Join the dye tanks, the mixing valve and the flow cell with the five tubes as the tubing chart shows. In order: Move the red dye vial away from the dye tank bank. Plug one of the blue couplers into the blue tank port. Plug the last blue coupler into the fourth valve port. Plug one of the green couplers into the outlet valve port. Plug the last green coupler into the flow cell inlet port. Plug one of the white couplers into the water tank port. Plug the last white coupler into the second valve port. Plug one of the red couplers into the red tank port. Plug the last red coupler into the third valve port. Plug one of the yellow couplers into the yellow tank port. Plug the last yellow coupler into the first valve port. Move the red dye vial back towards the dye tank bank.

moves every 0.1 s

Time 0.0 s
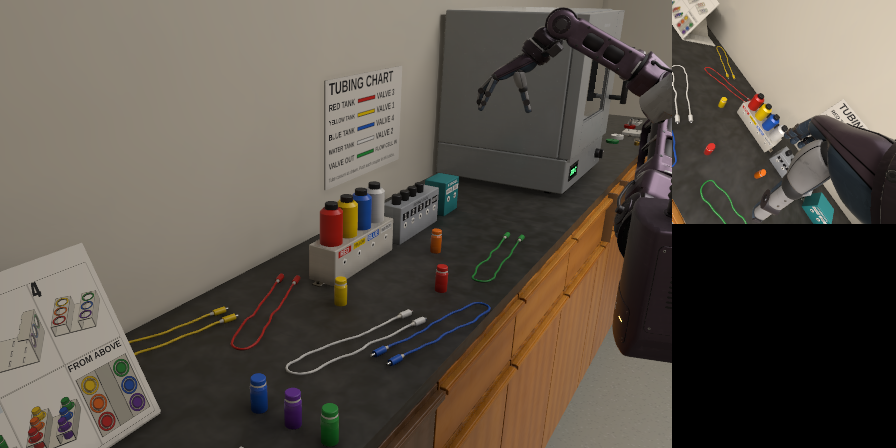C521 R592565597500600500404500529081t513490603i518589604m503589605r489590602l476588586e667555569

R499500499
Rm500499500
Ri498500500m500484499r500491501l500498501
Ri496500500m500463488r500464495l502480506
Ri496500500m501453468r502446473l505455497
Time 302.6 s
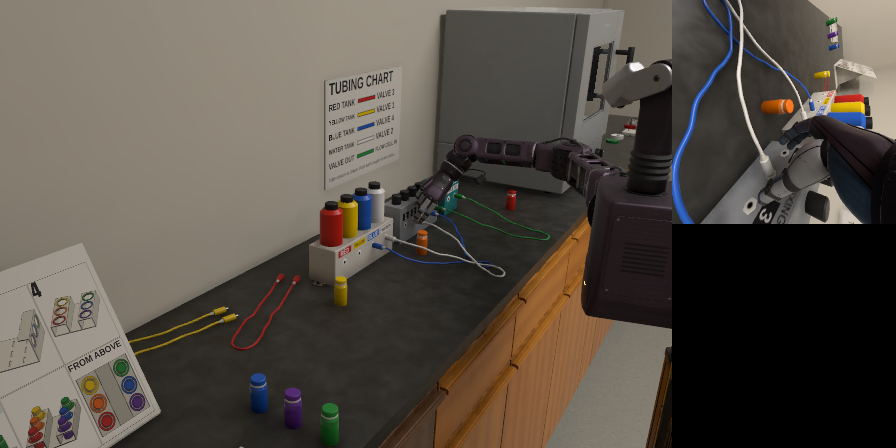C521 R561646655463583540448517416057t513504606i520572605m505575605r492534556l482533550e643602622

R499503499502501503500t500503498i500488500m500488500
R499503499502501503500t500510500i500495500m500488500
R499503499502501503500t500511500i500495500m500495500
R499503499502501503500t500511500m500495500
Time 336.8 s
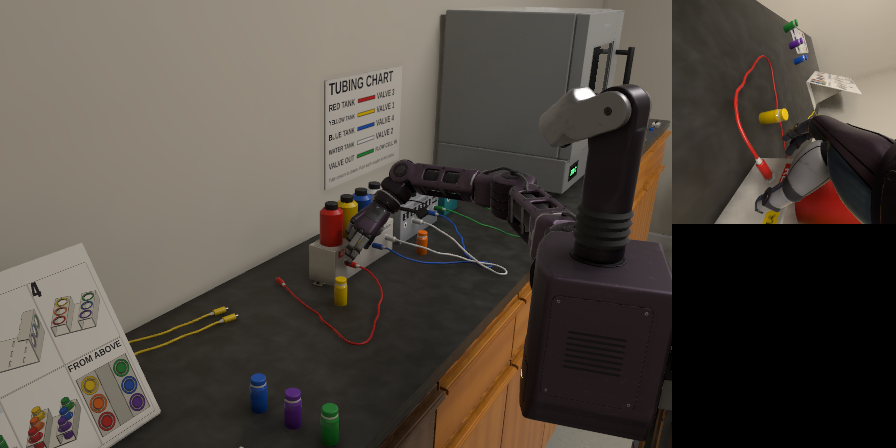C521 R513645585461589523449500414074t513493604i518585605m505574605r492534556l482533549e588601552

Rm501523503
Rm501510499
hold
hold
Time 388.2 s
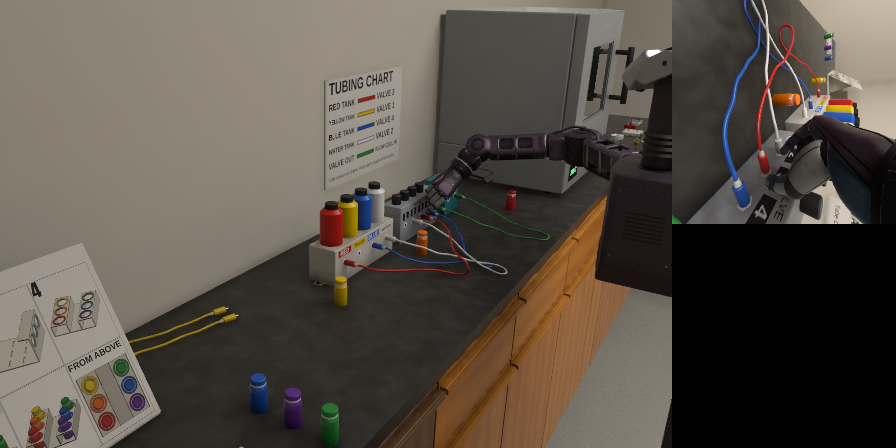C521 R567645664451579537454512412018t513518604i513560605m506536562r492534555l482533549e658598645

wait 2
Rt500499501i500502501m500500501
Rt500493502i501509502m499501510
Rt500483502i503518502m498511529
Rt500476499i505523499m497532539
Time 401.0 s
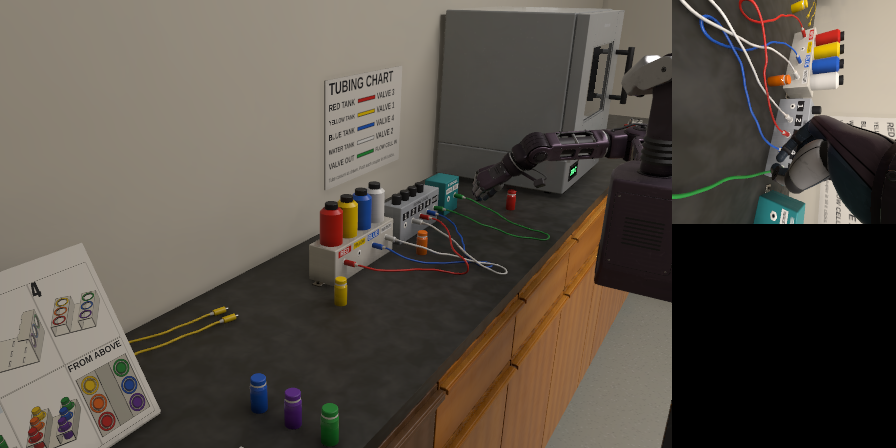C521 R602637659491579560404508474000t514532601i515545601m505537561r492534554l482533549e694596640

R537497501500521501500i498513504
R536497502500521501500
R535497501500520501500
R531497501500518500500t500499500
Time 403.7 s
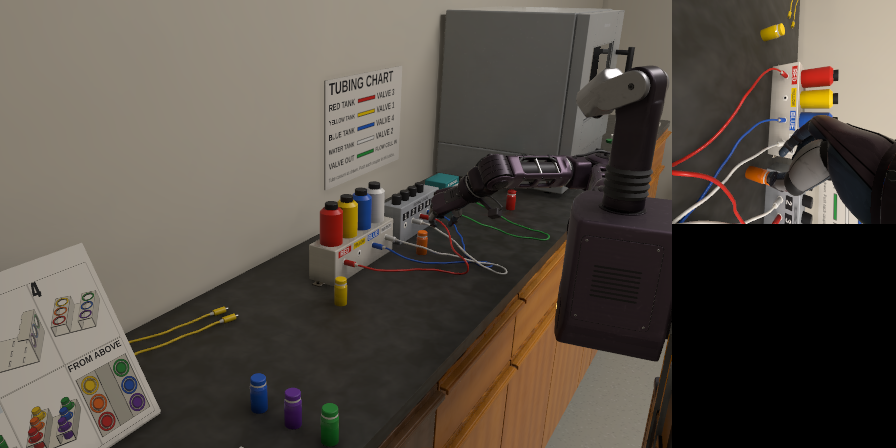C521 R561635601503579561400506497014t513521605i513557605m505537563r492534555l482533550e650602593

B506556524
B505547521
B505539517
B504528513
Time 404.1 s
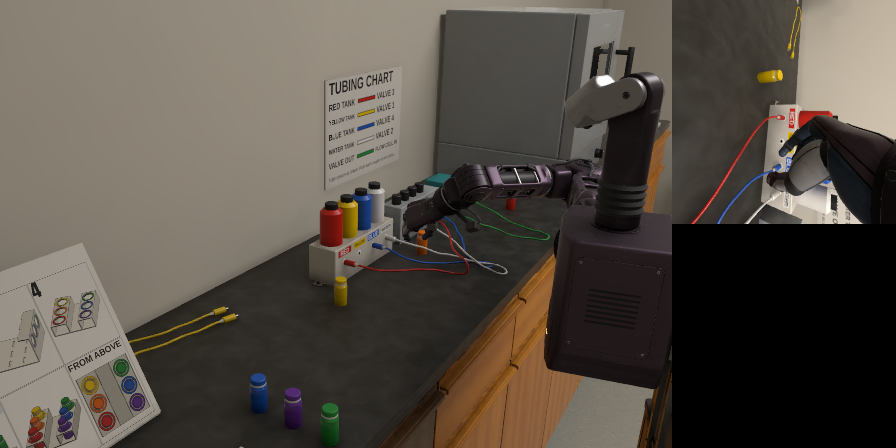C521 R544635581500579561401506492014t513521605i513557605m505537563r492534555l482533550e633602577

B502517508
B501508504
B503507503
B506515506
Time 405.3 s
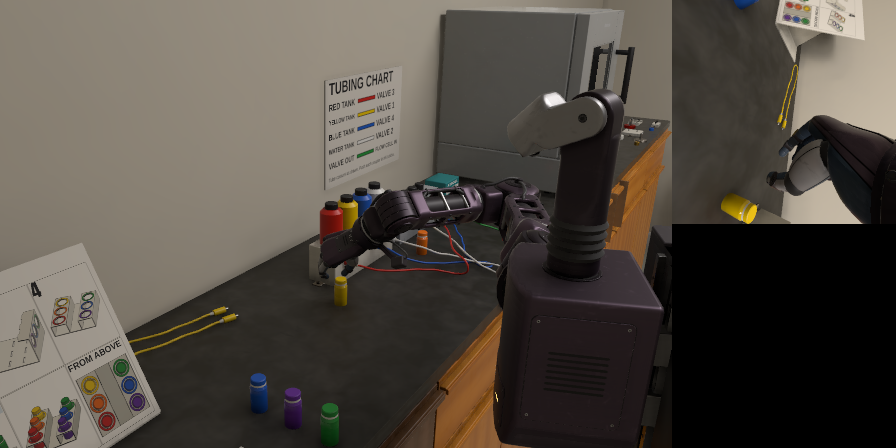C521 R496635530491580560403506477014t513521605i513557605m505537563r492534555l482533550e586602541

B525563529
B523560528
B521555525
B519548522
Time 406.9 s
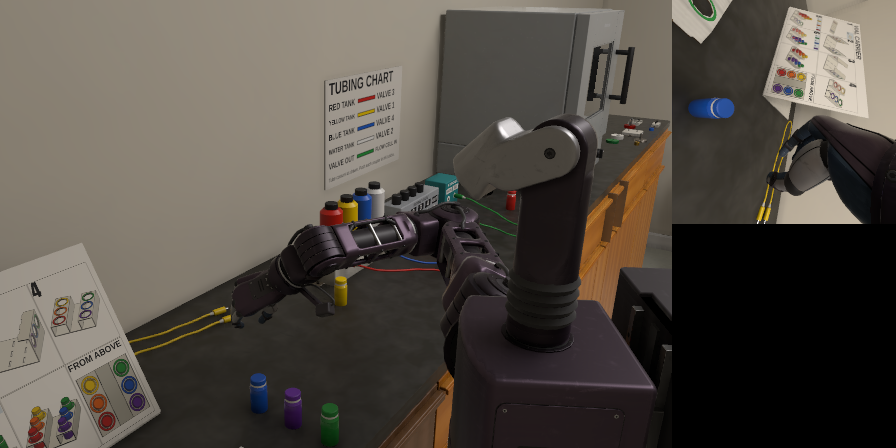C521 R463635487484580558406506466014t513521605i513557605m505537563r492534555l482533550e548602504

R493505514500510501500
R488508522500515501500
R485510528500518501500
R484511532500520501500
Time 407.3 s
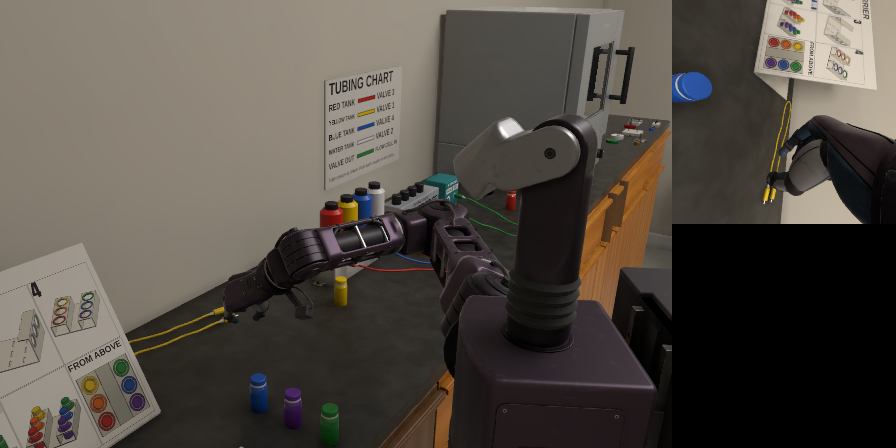C521 R460638495494580560402505483014t513521605i513557605m505537563r492534555l482533550e544601504

R484511533500521501500
R484511533500521501500
R484511534501522501500
R484511533501522502500
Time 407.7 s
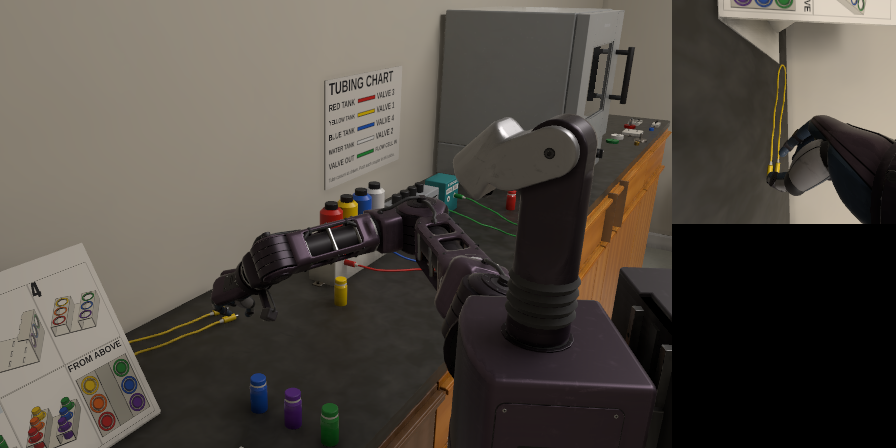C521 R454643510512580559401504515014t513521605i513557605m505537563r492534555l482533550e536599503

R484510533501521502500
R484511533501521501500
R484511534501521501500e468496491
R484511534501522501500e466497489
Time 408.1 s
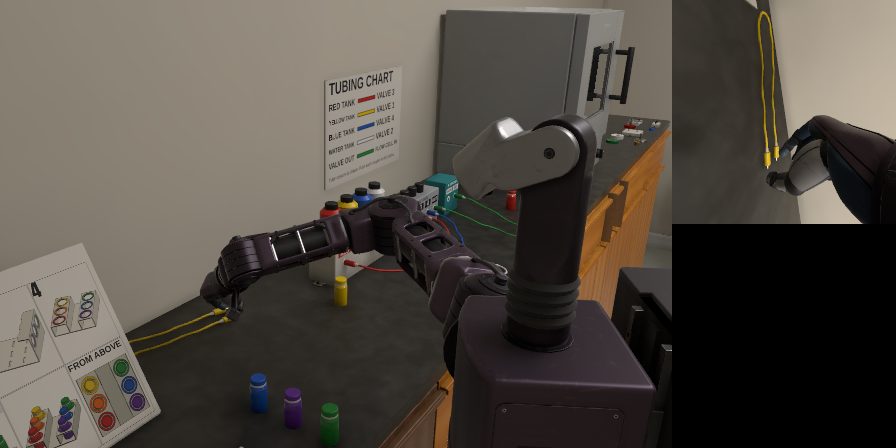C521 R448648523528580554410503543014t513521605i513557605m505537563r492534555l482533550e524598501

R484510534501521502500e465498487
R485510533501521502500
R485509532501520502500
R489508525501516501500
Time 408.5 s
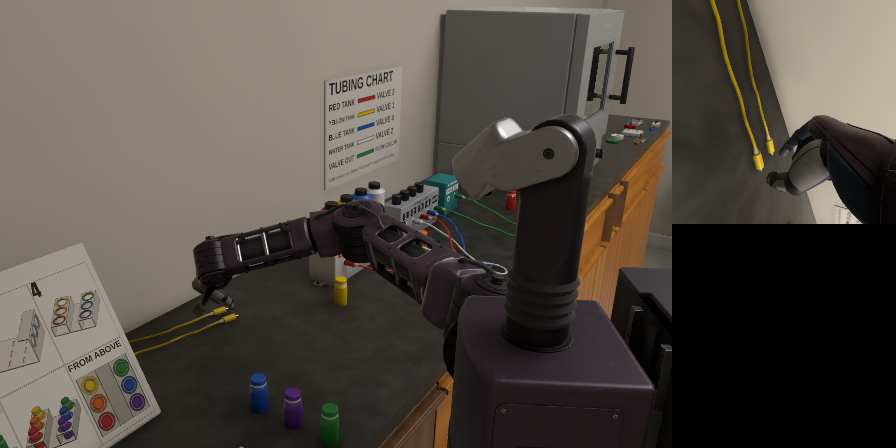C521 R443652536540580545425501566014t513521605i513557605m505537563r492534555l482533550e510598495

R492506517501511501500
R496502509
hold
R501499500
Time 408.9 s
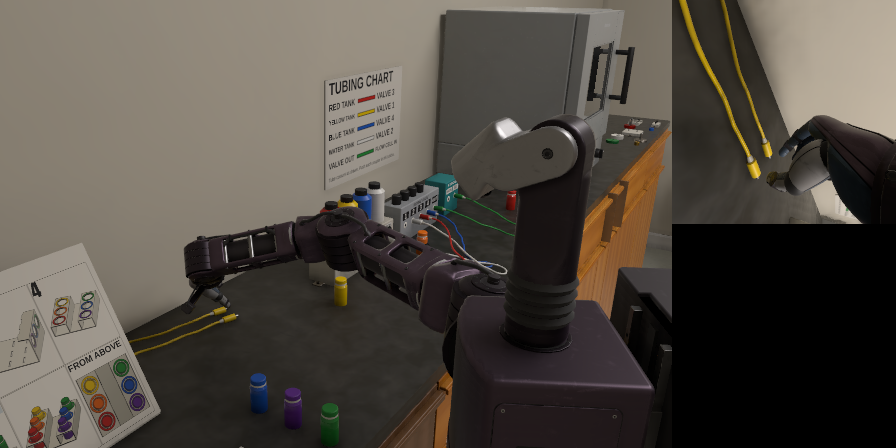C521 R441653540543580542430500571014t513521605i513557605m505537563r492534555l482533550e504600491

hold
hold
R501499499500501500500
R501500498
R502504499500504500500
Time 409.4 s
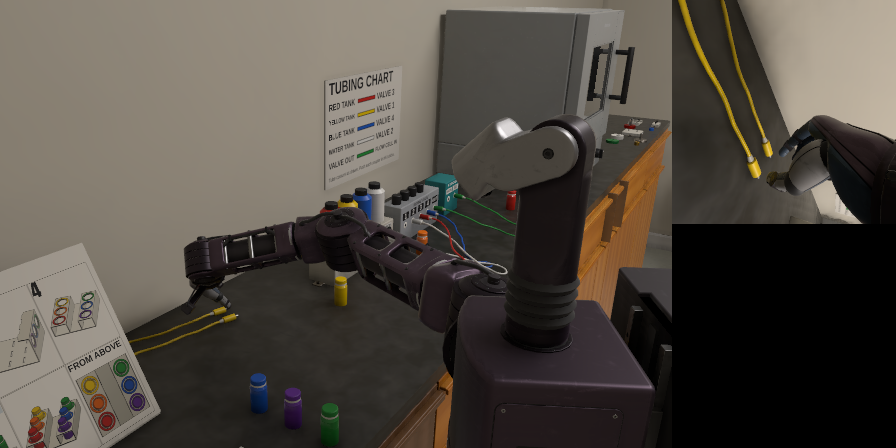C521 R441654540543580542430500572014t513521605i513557605m505537563r492534555l482533550e503600491

R504510499500507500500
R504516500500508500500
R503520499501507500500
R502519499
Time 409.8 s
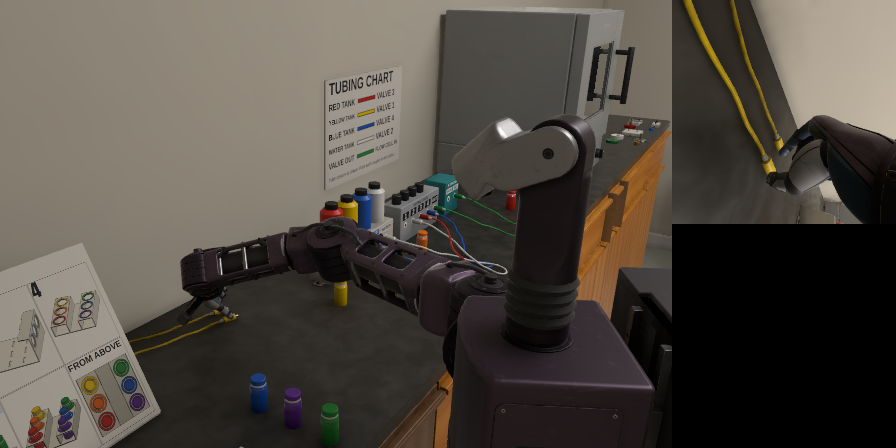C521 R442659540547580538437500578014t513521605i513557605m505537563r492534555l482533550e500604489

R502515499500502500500
R502509499
hold
hold
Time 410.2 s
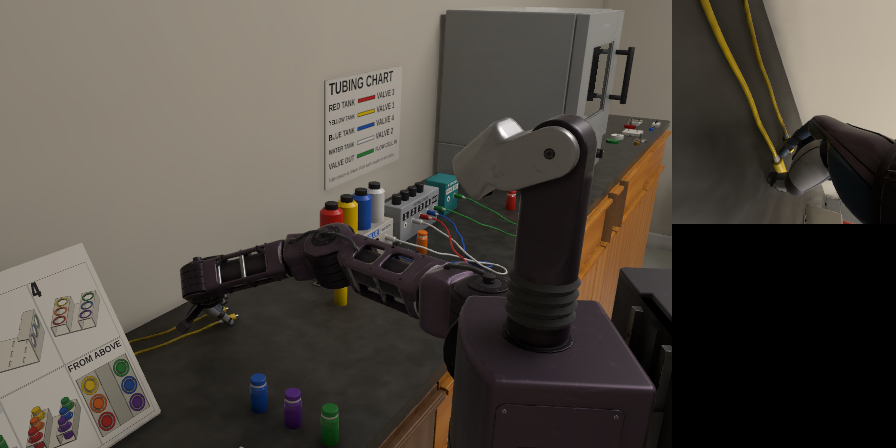C521 R443663540547580537439500579014t512521604i513558605m505537563r492534555l482533550e499606488

hold
Rt500505500i500494500
hold
hold
R501502499t501505500i501492499
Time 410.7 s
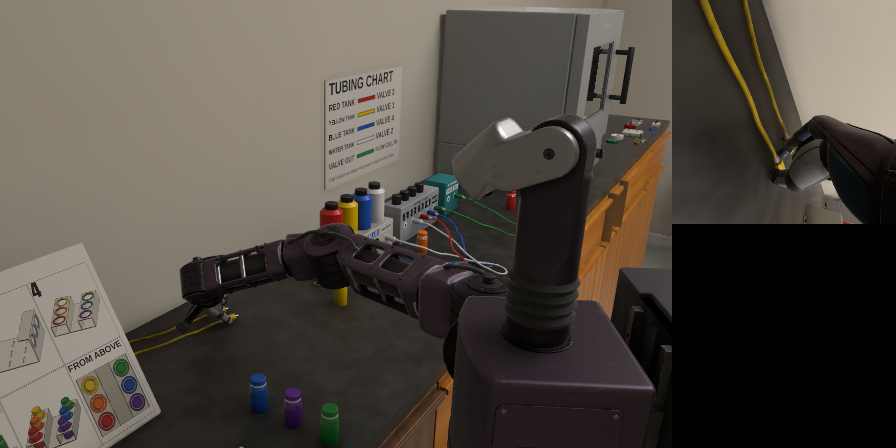C521 R442663540547580537439500579008t512526605i512556606m505537563r492534555l482533550e499606488

Rt501505500i501491499
R502501499
R502498499t500505500i501491499
R501491499t500502500i501493499
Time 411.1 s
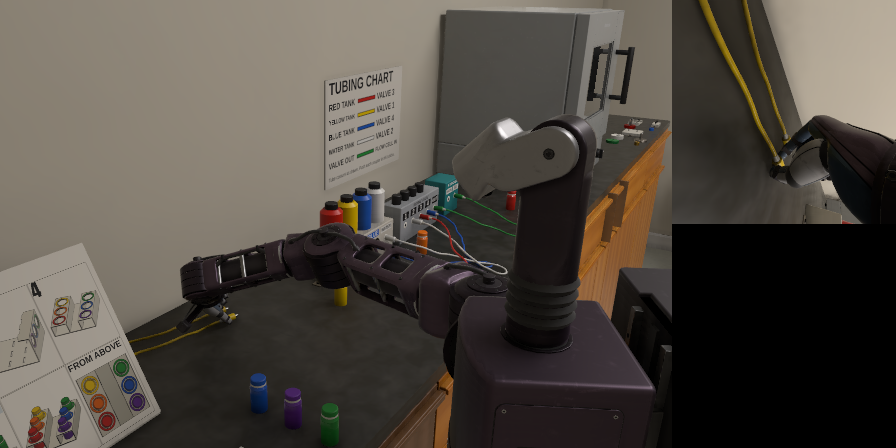C521 R443663540547580537439500579003t512529605i513552606m505537563r492534555l482533550e499606488

R502483497500499499500t501507498i502491498m500500499l500500499
R509478490500495500500t502513495i502488496m500500497r500500497l500500498
R518477483500489500500t501509496i501492497l501500498
R527482476499485501500t501509497m500500497l501500498e549483528
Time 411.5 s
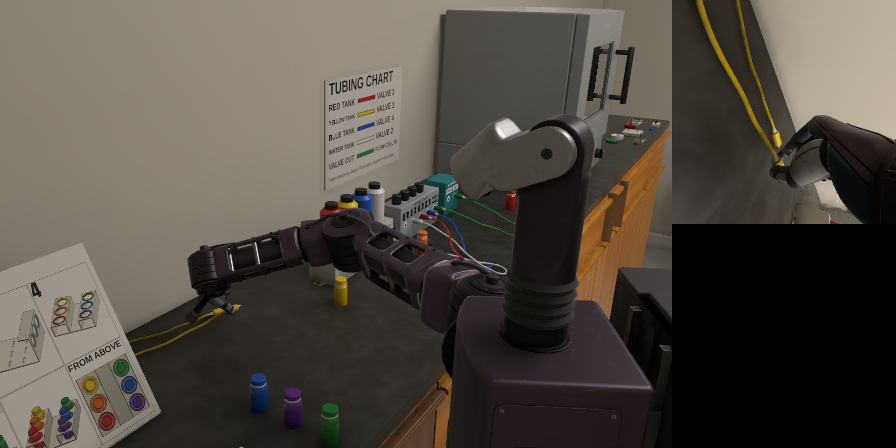C521 R445656537545580540433500575002t513529605i513551606m505537560r492534553l482533549e506601493

R532488472498482501500t501510497i502490497m500500497r500500498l501501498
R533492469498481501500t501511496i502488496r500500498
R533493468498481500500t501513495i502487495m500500497r500500498l500500498
R532493469498481500500t501514495i502485494r500500498l500500498
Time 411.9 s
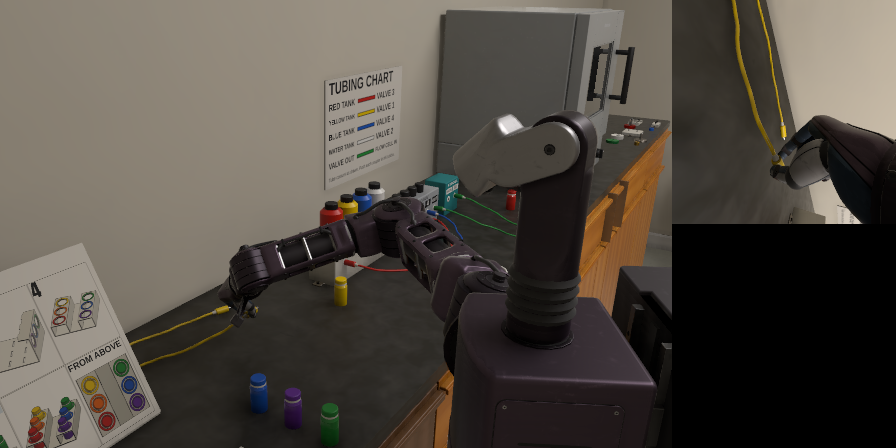C521 R458652525531581549415500553002t513530604i513551606m505537557r492534551l482534546e527599502

R532493469498481500500t502515495i503484494m500500498r500500498
R532493470499481500500m500500498r500500498l500500498
R531493470499481500500m500500498r500501498
R530493471498482500500m500500498l500501498e547514499
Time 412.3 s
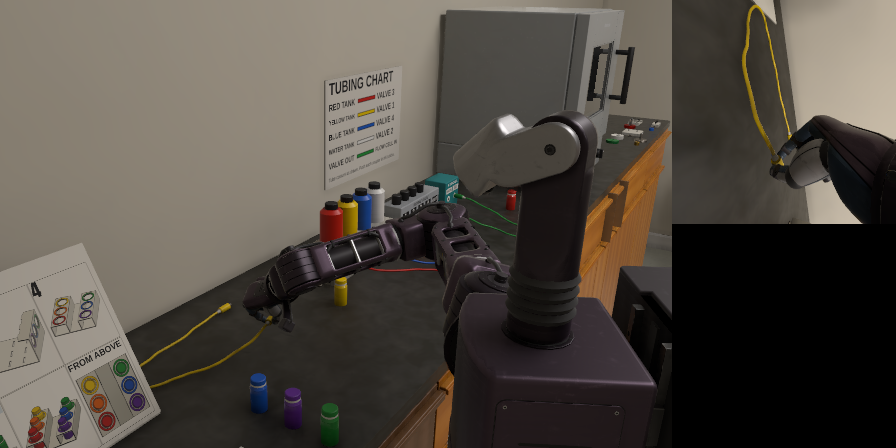C521 R469650514517582555405500530002t513530604i514551606m505537554r492534548l482534544e545602504

R528494473498483500500e544516497
R523495478498486500500
R516497484499489500500m500501499r500501499
R509499491
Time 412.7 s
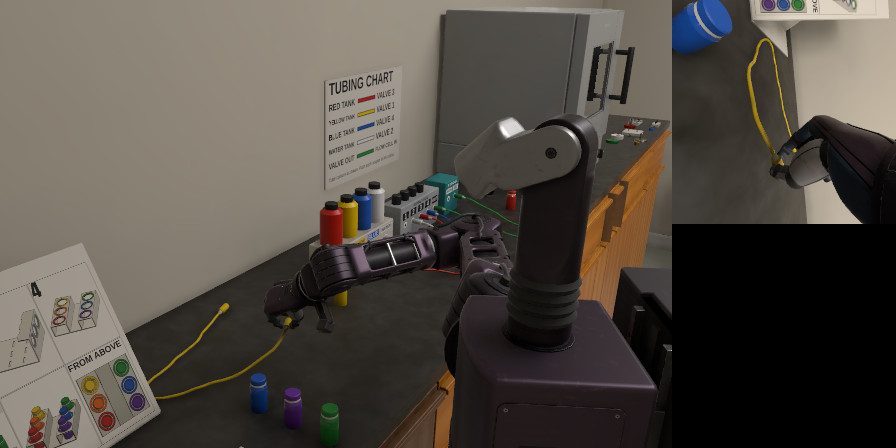C521 R477648506507583555401500513002t513530604i514551606m505538553r492535547l482535543e559607503

Rt501511496i501489496l500501500
Rt500507498i500492498
Rm500499501r499500500l500500501
Rr499500501
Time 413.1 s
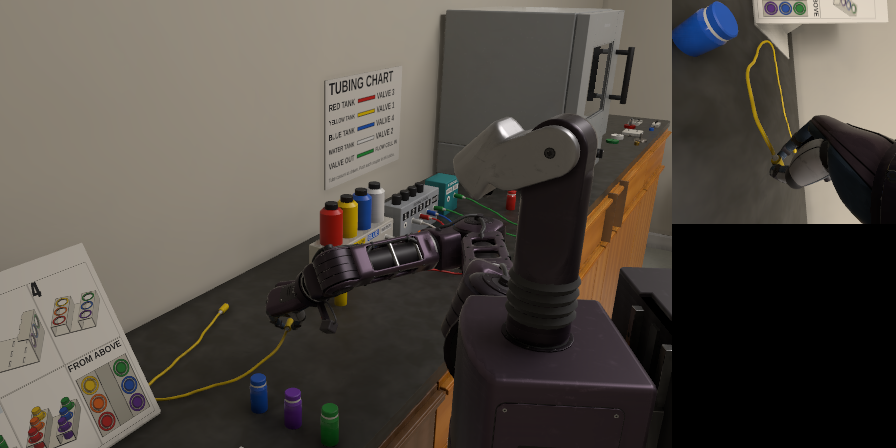C521 R478648506507583555401500513002t513530604i513551606m505538553r492535547l482535543e561607502

hold
hold
B499498499
B497492497
B493483493
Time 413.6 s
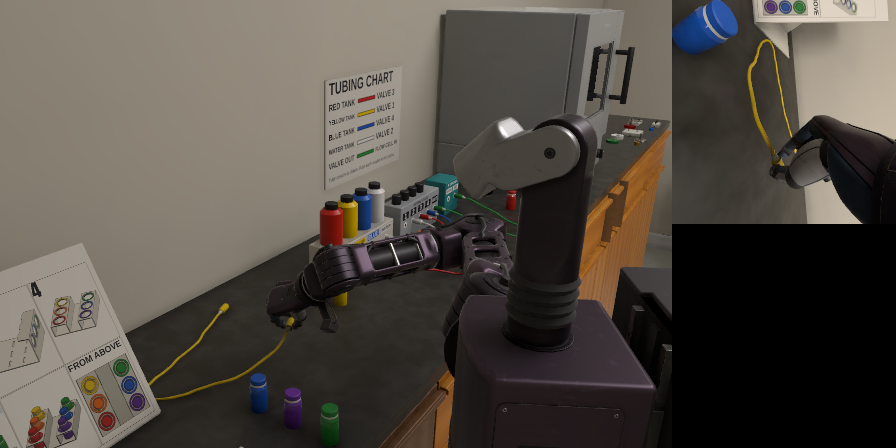C521 R478648506507583555401500513002t513530604i513551606m505537554r491535548l482535544e562607504

R501500501 B489474489
B485467486
B482460483
B480454481
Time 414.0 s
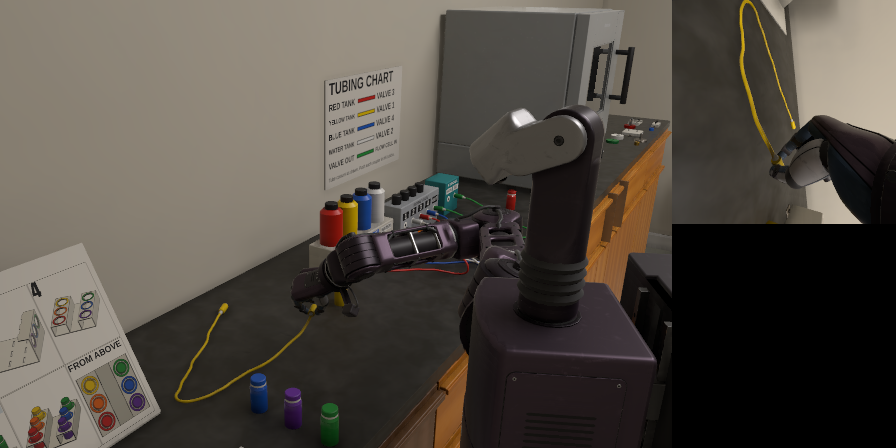C521 R490648523510583555401500517002t513530604i513551606m505537554r491535548l482535544e573607516

B478448478
B476445476
B474442475
B473440475
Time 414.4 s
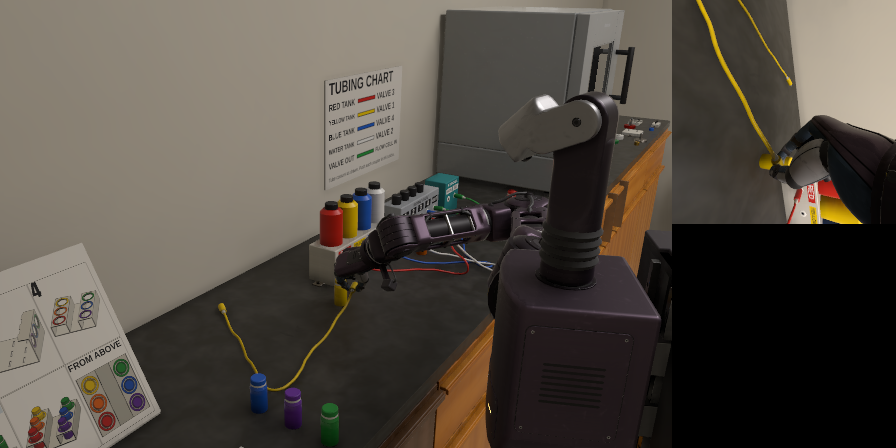C521 R512648549513583554403500523002t513530604i513551606m505537554r491535548l482535544e594607536

B474442475
B475442475
B476444476
B477448478
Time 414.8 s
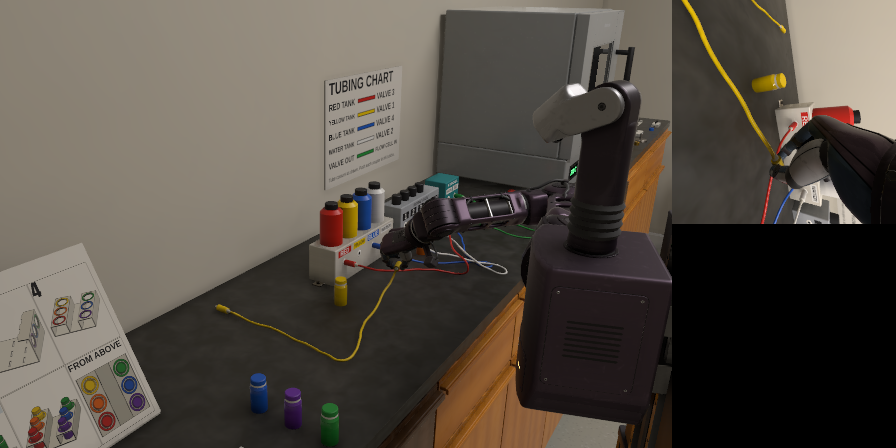C521 R537648574517583553405500530002t513530604i513551606m505537554r491535548l482535544e618607556

B479454480
B482458483
B486466486
B489473489
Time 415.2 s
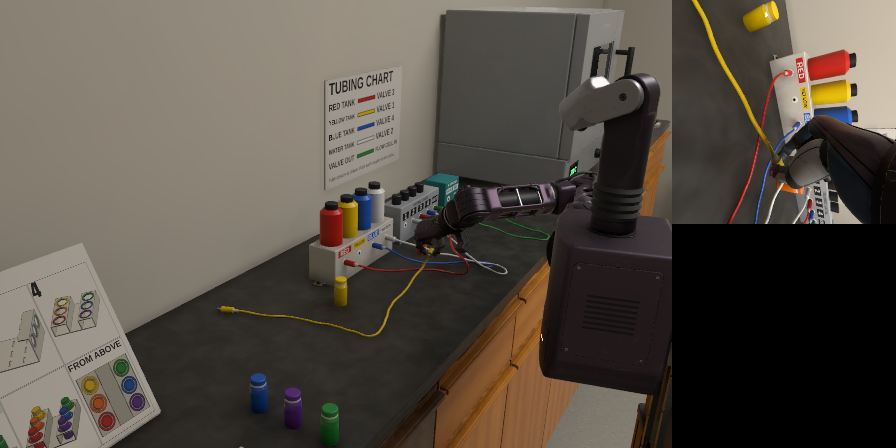C521 R557648592519583552406500535002t513530604i513551606m505537554r491535548l482535544e636607570

B492482492
B495490495
hold
hold
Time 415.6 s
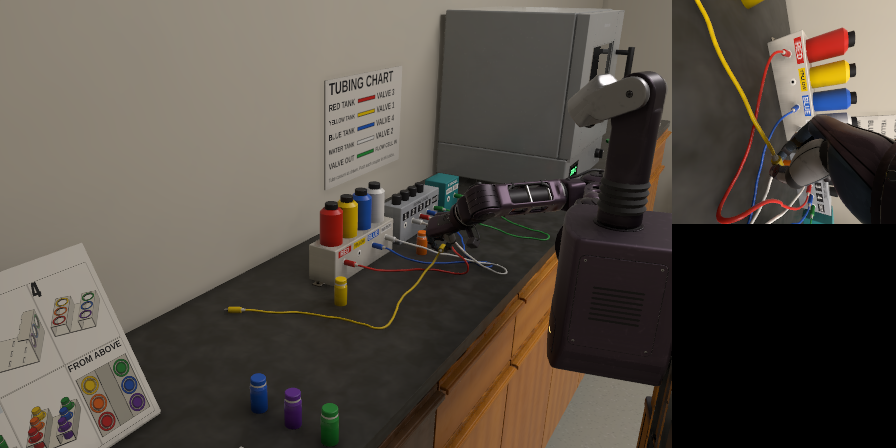C521 R563648597520583552407500537002t513530604i513551606m505537554r491535548l482535544e642607574

hold
hold
hold
hold
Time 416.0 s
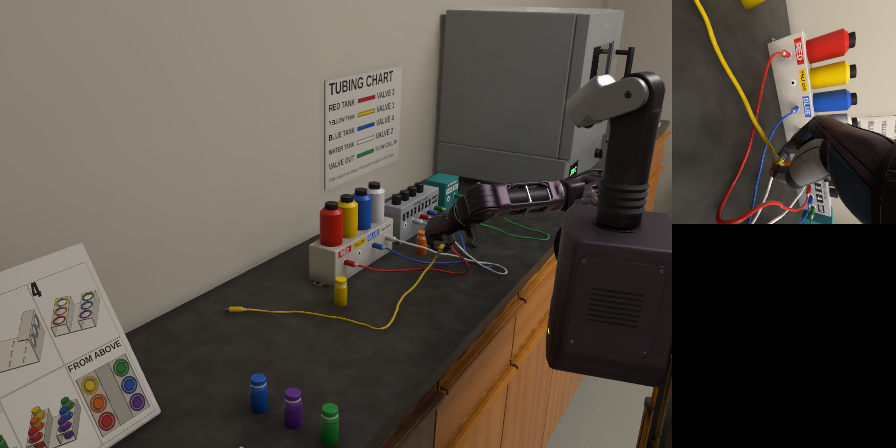C521 R562648597521583552407500537002t513530604i513551606m505537554r491535548l482535544e642607573

hold
hold
R497500499500495500500
R494501499499490500500
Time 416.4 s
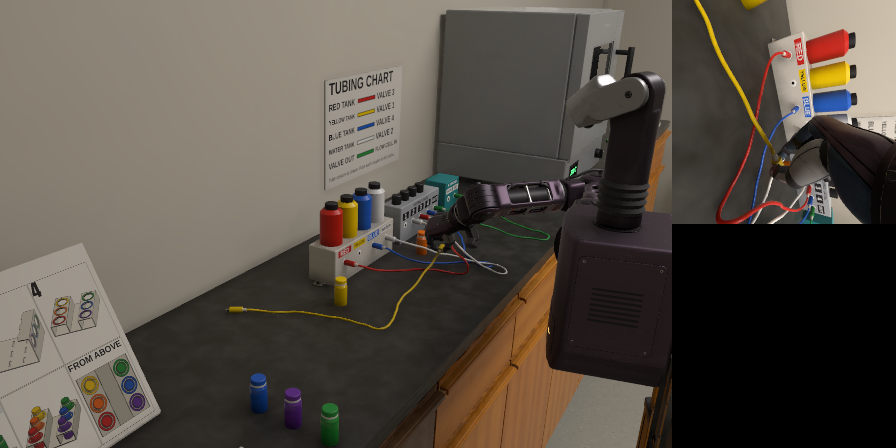C521 R562648597520583552406500535002t513530604i513551606m505537554r491535548l482535544e642607573

R492501499499485500500
R490501498499482501500
R489502499499480501500
R488502499498479500500i502491497m500500501
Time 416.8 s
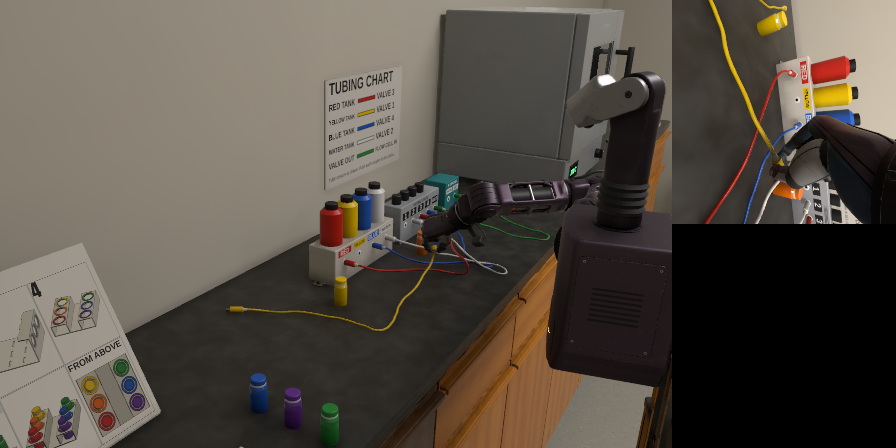C521 R558649597507584554401500513002t513530604i513551606m505537554r491535548l482535544e645607572

R488502499498479500500
R488502499498479500500t500510497i502489496
R488502499498479500500t500512496i501488496m500500499r500501499
R487501499499478500500t500513495i501487495l500500499
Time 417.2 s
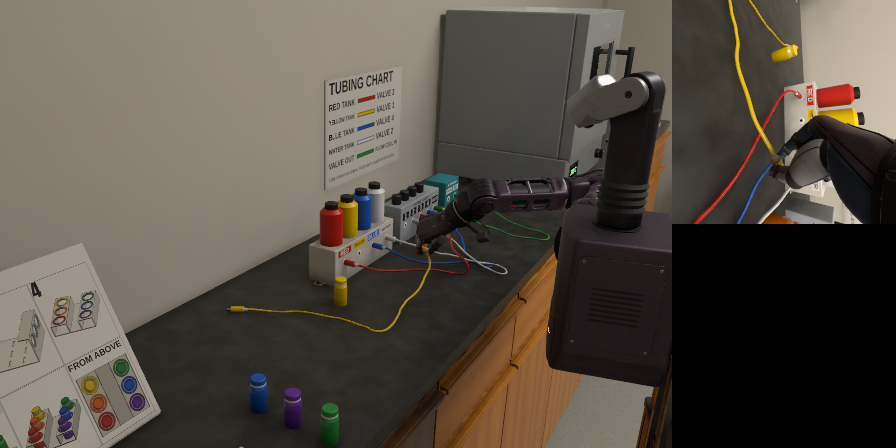C521 R553650597492585551401501484002t513529604i513550606m505537554r491536548l482535544e645606572

R486501499499478500500t501515495i502486495
R486501499499479500500t502516494i503484494m500501499
R483501498499479500500
R481501496499478500500
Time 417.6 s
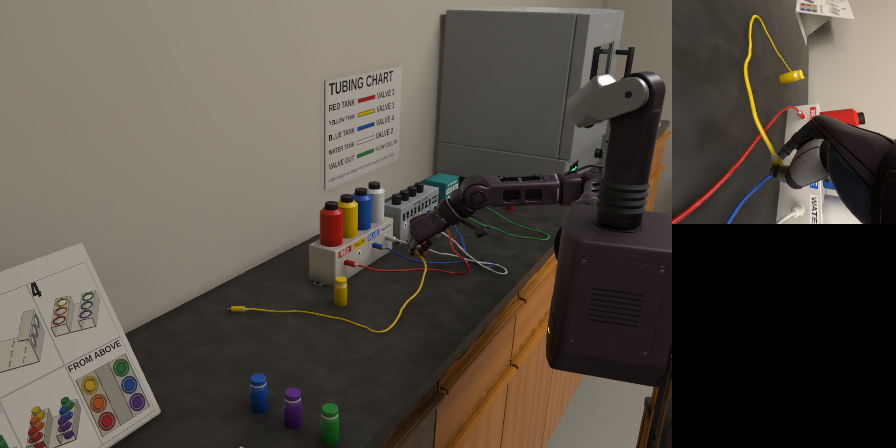C521 R547650597478586546410500457002t513530604i514550606m505538553r491536547l481535543e641605574

R478500494500478500500
R477499494500479500500
R476499494500479500500
R475499494500478500500t501511496i501489496
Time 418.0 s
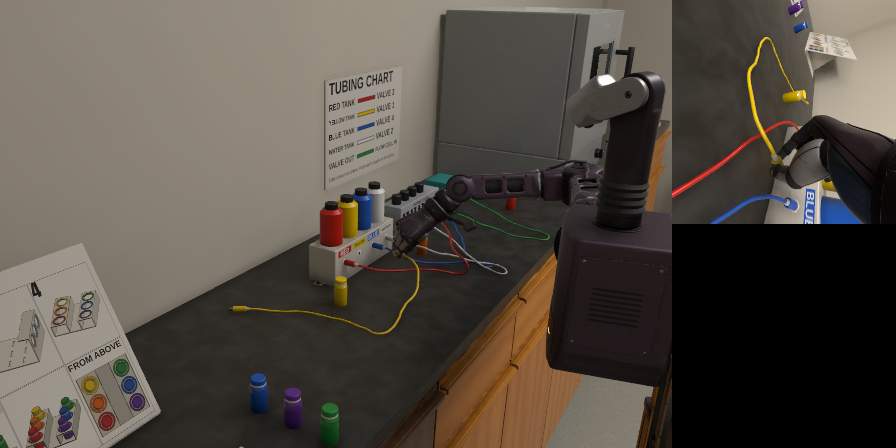C521 R540650595468586539423500436002t513530604i514551606m505538553r491536547l481535543e632603578

R473500495500479500500t501509497i501490497
R472501498501481500500t501511496i501489496
R472503503501487500500t501512496i502487496e463493505
R476504507500493500500t501508498i502491498
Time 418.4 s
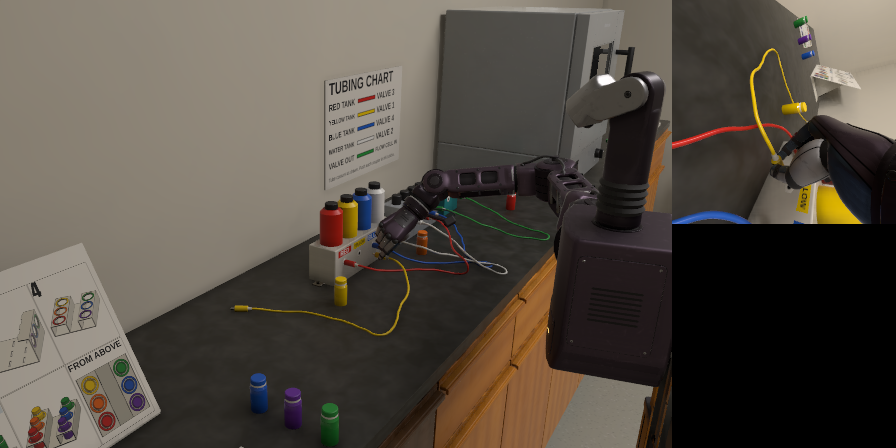C521 R528651595458586528444500417002t513530604i513551606m506538553r491536547l481535543e618601580

R485503506t500507498i501492498m500499501
Rr500499501l501500501
R500499499501500501500
Rm500500501
